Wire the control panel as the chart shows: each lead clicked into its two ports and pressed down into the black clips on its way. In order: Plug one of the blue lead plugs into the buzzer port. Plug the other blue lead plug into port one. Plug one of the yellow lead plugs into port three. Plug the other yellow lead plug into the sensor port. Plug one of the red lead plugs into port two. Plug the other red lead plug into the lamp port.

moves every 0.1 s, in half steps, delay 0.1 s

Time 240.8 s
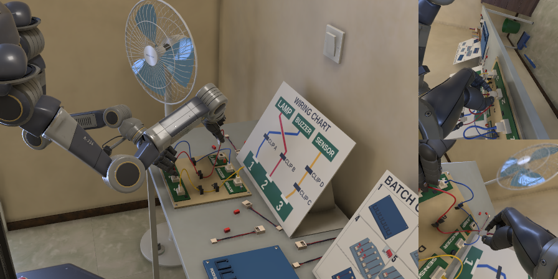C529 R510671569543588522455500589003t515535625i515560625m507545565r490543558l479541552e450653490 L475690551565575515463514592002t513465625i516441626m507455563r490457556l478458551e366679589

L500506500512516504500
L498506501503504501500
L496506501494492500500t505485495
L496506501494492500500
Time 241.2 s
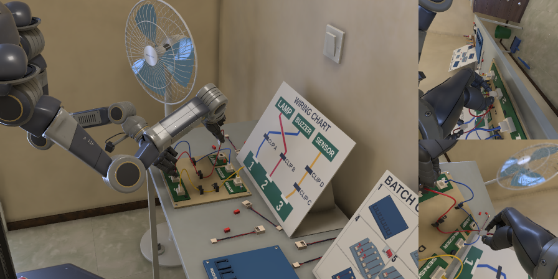C529 R510671569543588522455500589003t515535625i515560625m507545565r490543558l479541552e450653490 L475690551565575514468510594002t513465624i516441626m507455563r490457556l478458551e367679589

L498506501498496501500
hold
hold
L496506501496494499500
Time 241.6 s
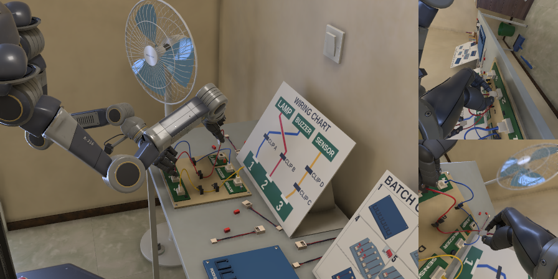C529 R510671569543588522455500589003t515535625i515560625m507545565r490543558l479541552e450653490 L475690551564575515465512593002t513465624i516441626m507455563r490457556l478458551e366679589

L497508503490488497500
L496510501490486497500t506484495
L498510501493490498500
L497510499503502501500
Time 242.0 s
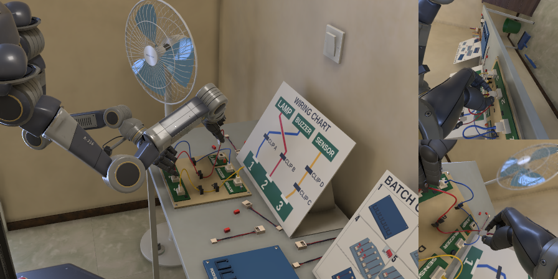C529 R510671569543588522455500589003t515535625i515560625m507545565r490543558l479541552e450653490 L475691551565574516458518589002t513465624i516441626m507455563r490457556l478458551e363679589

L500510500510514505500
L500508500515520507500
L499508498515520507500
L497508499503504503500
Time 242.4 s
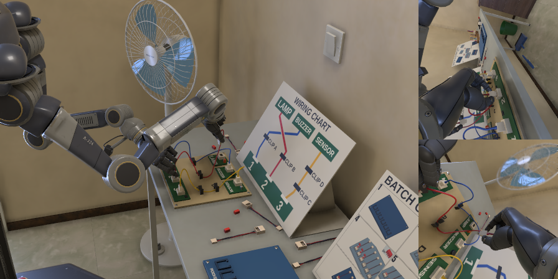C529 R510671569543588522455500589003t515535625i515560625m507545565r490543558l479541552e450653490 L475691551565575515467510594002t514465624i516441626m507455563r490457556l478458551e367679589

L496508501491490499500
L496508501491490499500
hold
Lt507484495
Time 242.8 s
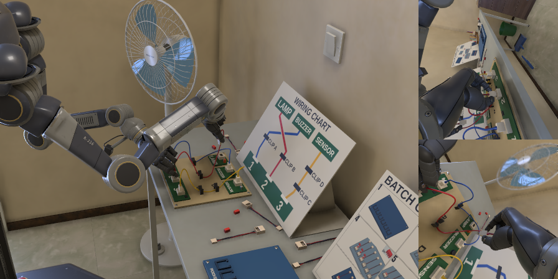C529 R510671569543587522455500589003t515535625i515560625m507545565r490543558l479541552e450653490 L475691551565575514464514592002t514465624i516441626m507455563r490457556l478458551e365679589

hold
hold
L498508501496492499500
L498510501491488499500
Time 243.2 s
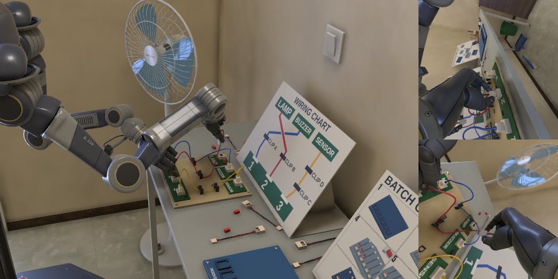C529 R510671569543588522455500589003t515535625i515560625m507545565r490543558l479541552e450653490 L475691551565575515463514592002t514465625i516441626m507455563r490457556l478458551e364679589

L497510499498498501500
L497510499508510504500
L497512499513516506500
L497512499513516506500
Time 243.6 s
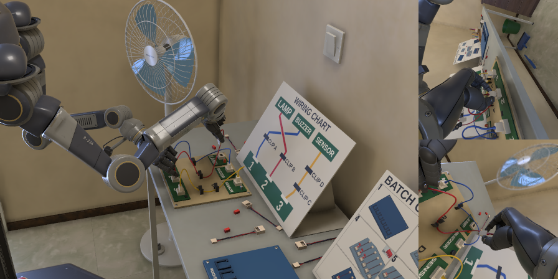C529 R510671569543588522455500589003t515535625i515560625m507545565r490543558l479541552e450653490 L475691551565575514464514592002t514465625i516441626m507455563r490457556l478458551e365679589

L497512499503504503500
L498512501494490500500
L496514501489484498500
L496514501489486498500
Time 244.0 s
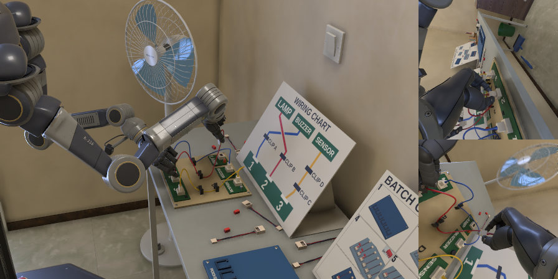C529 R510671569543588522455500589003t515535625i515560625m507545565r490543558l479541552e450653490 L475691551565574515463514592002t514465625i516441626m507455563r490457556l478458551e364679589

L497512499496498501500
L497508499506510504500
L497508499508510504500
hold
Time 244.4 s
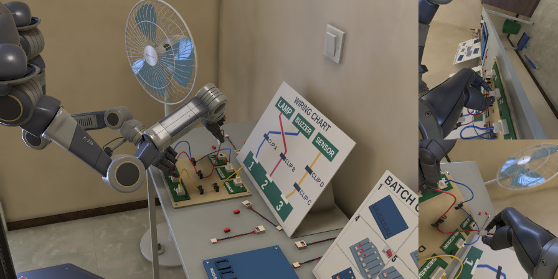C529 R510671569543588522455500589003t515535625i515560625m507545565r490543558l479541552e450653490 L475692551565575514463515592002t515465625i516441626m507455563r490457556l478458551e364679589

hold
Lt505488496i501512496
L498506501t502496499i501504499
L498504501t500501500i500499500
L498500501t500502500i500498500
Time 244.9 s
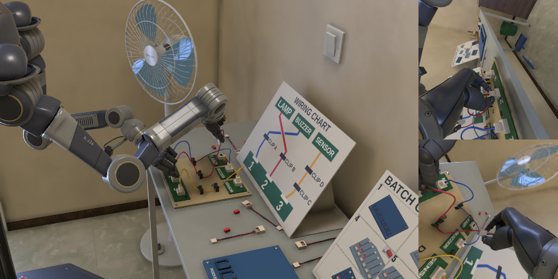C529 R510671569543588522455500589003t515535625i515560625m507545565r490543558l479541552e450653490 L475692551565575514464514592003t514466625i516440626m507455563r490457556l478458551e365679589

L500498500t501504500i500497500
L500492500t501504500i500497500
L497488499t500509500i499491499m500500502r500502503l501502502
L496484499501500502500t500507500i499493499m500501507r500501503l501503504
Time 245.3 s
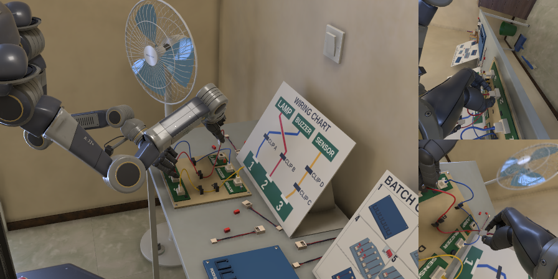C529 R510671569543588522455500589003t515535625i515560625m507545565r490543558l479541552e450653490 L475691551564575514464514592009t515470625i516436626m507455563r490457556l478458551e365679589

L488474496505504507500m500501505r500502506l500502504
L478462493510508511500i500499500m500500506r500501503l500501503
L469450496514510516500m500499504r500500502
L462438507514510516500r500500502l501500502e545494484
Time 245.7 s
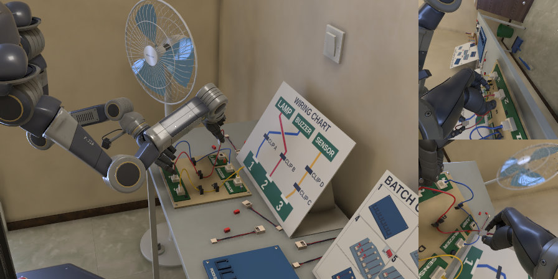C529 R510671569543588522455500589003t515535625i515560625m507545565r490543558l479541552e450653490 L472685550560578516467507594017t515476625i515430625m507456570r490459561l478461555e371678588

L463430532508508512500m500500502
R497498503 L466432559m500500502r500500502
R496500518500504500500 L478446582r500500502l500500502
R493502534501510497500 L491462594m500500502r500500502
